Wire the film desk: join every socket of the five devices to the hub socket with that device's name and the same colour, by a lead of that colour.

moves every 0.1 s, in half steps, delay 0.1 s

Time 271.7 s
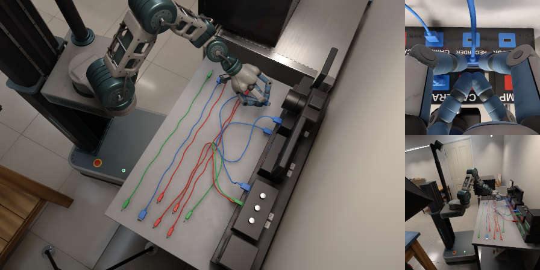C568 R559734381570562465571444544011t500478655i523500656m500508650r491500650e471640393

R513524491t500530481i454500462m500471475r529500475
R506510495i455500464m500472476r528500476
Rt500525486i460500472m500478483r523500483
R500500500t500519490i467501479m500484489r516500489
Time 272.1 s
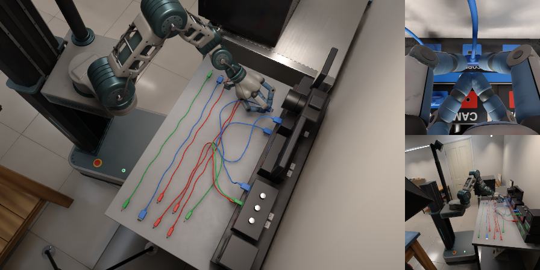C568 R563740379570562465571444544010t500479655i523500656m500508650r491500650e476645394

Rt500514494i474501486m500491495r509500495
Rt500513494i475501486m500492495r508500495
R502502500t500514494i475501486
R504506498
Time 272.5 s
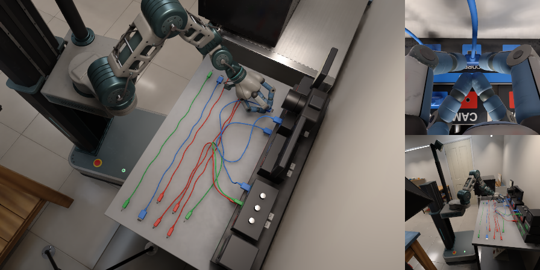C568 R563740379570562465571444544013t500478656i523500656m500509651r490500651e477645393

R510514495
R513522495
R515524492
R513520493
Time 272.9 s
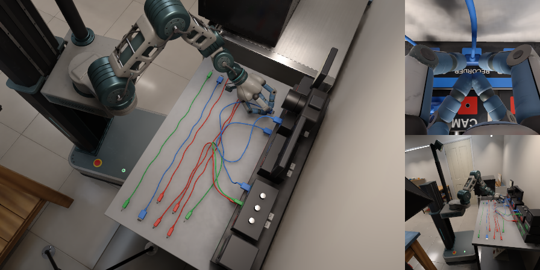C568 R565743378570562465571444544013t500477656i523500656m500509651r490500651e479647394

R511512493
R512506495
R512502495
R510500495
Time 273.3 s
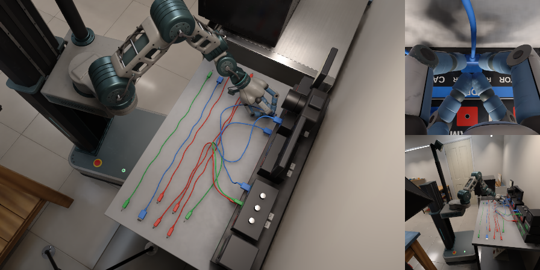C568 R567746376570562465571444544013t500477656i523500656m500509651r490500651e482650393

R510500495
R510500495
R511500493
R515500492500500498500t500516492i472501484m500489492r512500493
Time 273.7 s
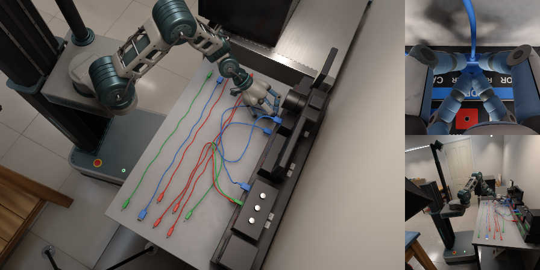C568 R569746375570562465571444544013t500477656i523500656m500509651r490500651e483650393

R519502490t500520490i468501480m500484489r516500489
R521500490498500496500t500523487i463501475m500480485r521500485
R523498488497500494500t500526485i459501470m500476481r524500481
R521500490497500494500t500529482i456501465m500473477r528500477
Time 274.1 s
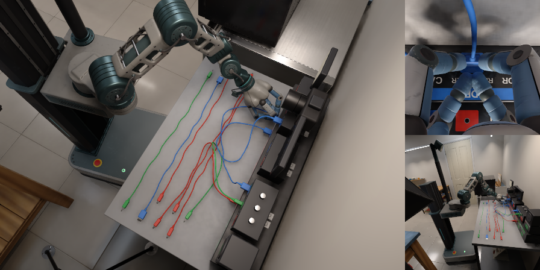C568 R571746374571561465570444544012t500478656i523500656m500508650r491500650e484651392

R523500490t500533478i454500462m500470472r531500472
R523498490499500494500
R521498490m500470473
hold
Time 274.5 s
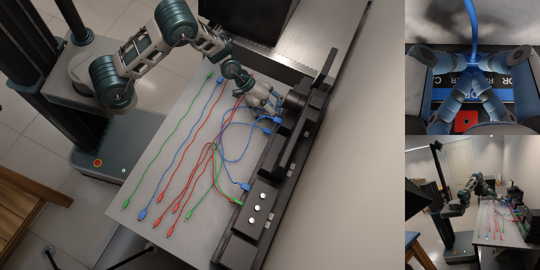C568 R571746374571561464570444545011t500478655i522500656m500508650r491500650e484652392

hold
R510498495t500517491i473500485m500483488r517500488
R500500500t500500501i499500500m500500499r501500500
R498500502t500498500i502500500m500502500r498500500
R496500502t500497500i503500500m500503500r497500500
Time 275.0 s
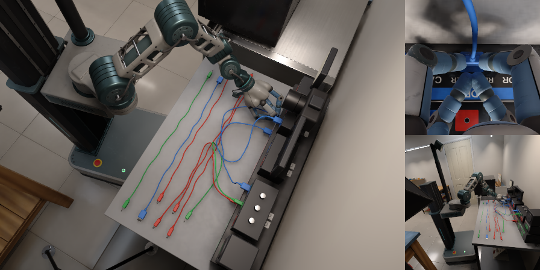C568 R571746374572560464569443545013t500477656i523500656m500509650r490500651e484651393

R488496505t500492500i507500500m500512503r488500502
R475488513t500490500i509500500m500517504r484500504
R458474521t500491501i509500500m500517505r484500505
R445464530500498500500t500497501i503500501m500512504r489500504
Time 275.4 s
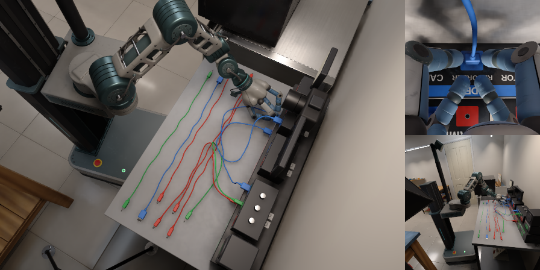C568 R569745376572559464569443545033t500469656i531500657m500520653r479500653e482650394

R440458539500488504500t500501501m500507503r493500503
R442460542503476506500m500504501r496500501
R455470535503468508500t500501500
R471482529503464508500m500502500r498500500
